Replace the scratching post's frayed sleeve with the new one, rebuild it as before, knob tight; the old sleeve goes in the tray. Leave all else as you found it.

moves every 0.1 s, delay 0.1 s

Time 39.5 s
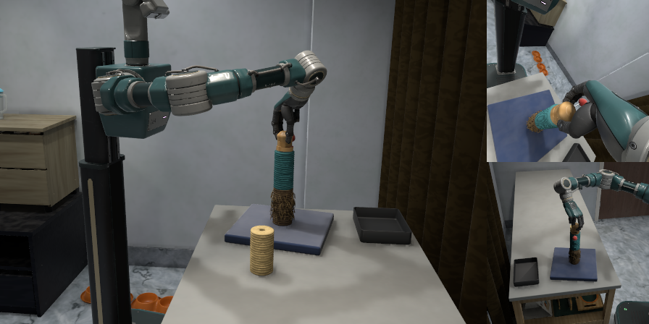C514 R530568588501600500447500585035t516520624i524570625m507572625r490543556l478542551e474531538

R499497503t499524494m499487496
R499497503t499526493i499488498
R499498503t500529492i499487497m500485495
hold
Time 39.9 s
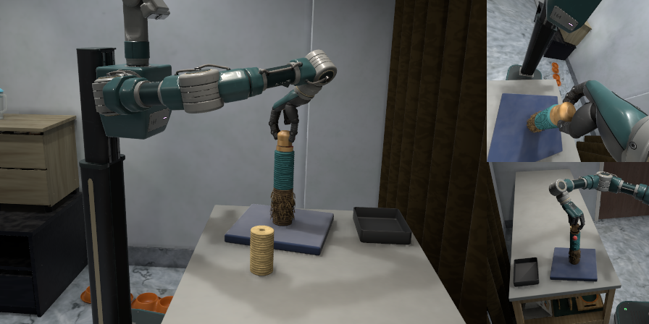C514 R530568588500600501435500576035t515520624i524570625m506572626r490543556l478542551e476531540

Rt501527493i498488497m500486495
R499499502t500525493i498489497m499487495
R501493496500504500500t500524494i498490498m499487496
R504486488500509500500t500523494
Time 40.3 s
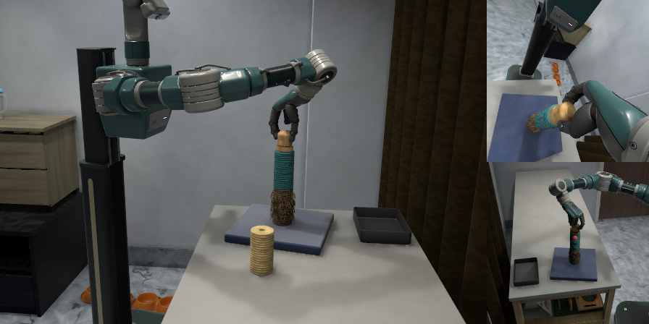C514 R530568588500600500435500576035t514520624i524569625m506572625r490543556l478542551e476531540

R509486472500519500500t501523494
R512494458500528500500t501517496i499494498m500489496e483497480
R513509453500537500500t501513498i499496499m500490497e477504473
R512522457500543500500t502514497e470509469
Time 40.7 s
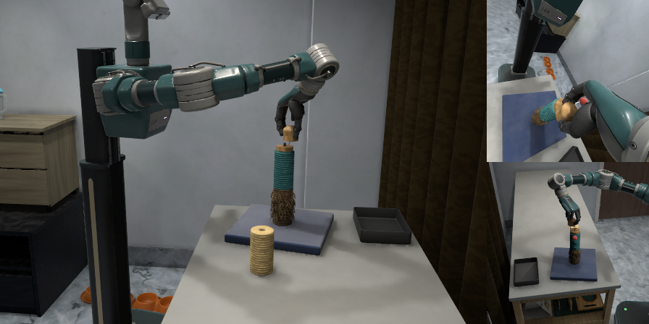C514 R534564575500600500459500591034t513521624i524568625m506572626r490543556l478542551e469529533

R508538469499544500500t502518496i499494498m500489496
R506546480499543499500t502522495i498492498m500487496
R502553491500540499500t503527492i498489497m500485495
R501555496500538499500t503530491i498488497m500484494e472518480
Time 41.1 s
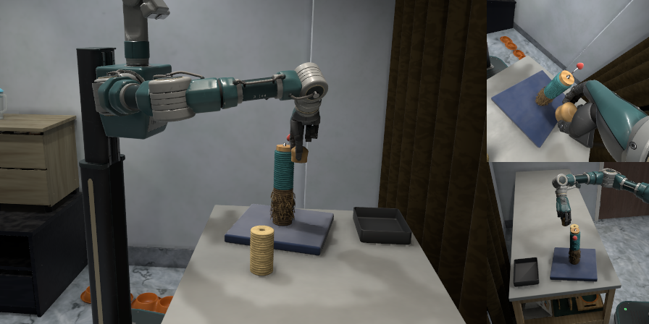C514 R537579563500600500518500598034t514521624i524568625m506572625r490543556l478542551e456537521

R500556500500536500500e475515484
R499555502500535499500e481513489
R499556503500535499500t503528492i498489497e485511492
R499556503500534499500t503525493i498490497m500485495e492508496
